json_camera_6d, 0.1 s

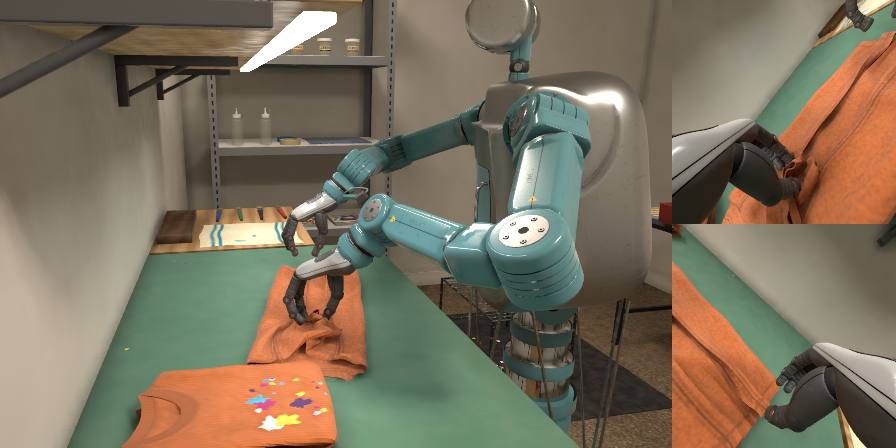R -71 61 1248, -9 97 23, -99 -6 -15, 30, tips 15 24 124, 21 69 125, 4 69 125. L -39 162 952, -10 96 26, 97 15 -17, 22, tips 15 -29 124, 21 -64 126, 4 -67 126. Base. Camera 414, 0 -97 -24
{"right": {"position": [-0.071, 0.061, 1.248], "rotation": [0.129, 0.236, -0.963, -0.988, -0.057, -0.146], "gripper": 0.030, "thumb": [0.015, 0.024, 0.124], "index": [0.021, 0.069, 0.125], "middle": [0.004, 0.069, 0.125]}, "left": {"position": [-0.039, 0.162, 0.952], "rotation": [0.203, -0.233, 0.951, 0.974, 0.152, -0.170], "gripper": 0.022, "thumb": [0.015, -0.029, 0.124], "index": [0.021, -0.064, 0.126], "middle": [0.004, -0.067, 0.126]}, "base": [0.000, 0.000, 0.000]}

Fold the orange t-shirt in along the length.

{"right": {"position": [-0.071, 0.061, 1.248], "rotation": [0.129, 0.236, -0.963, -0.988, -0.057, -0.147], "gripper": 0.030, "thumb": [0.015, 0.024, 0.124], "index": [0.021, 0.069, 0.126], "middle": [0.004, 0.069, 0.125]}, "left": {"position": [-0.035, 0.160, 0.951], "rotation": [0.203, -0.237, 0.950, 0.979, 0.049, -0.197], "gripper": 0.030, "thumb": [0.015, -0.025, 0.124], "index": [0.021, -0.068, 0.125], "middle": [0.004, -0.070, 0.125]}, "base": [0.000, 0.000, 0.000]}
